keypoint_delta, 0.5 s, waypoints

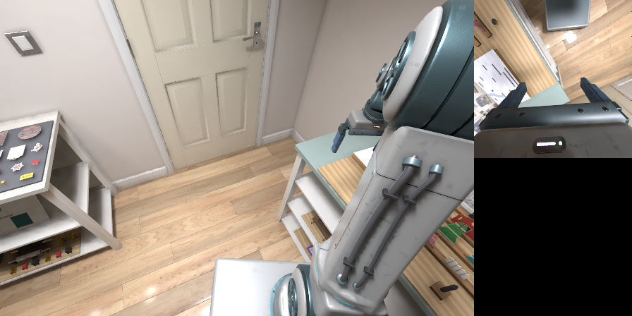R 346 468 428, 0 100 0, -100 0 5, 110. Base. Camera 1543, 0 77 64, 100 0 0

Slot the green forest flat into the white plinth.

R501500500 B521497323
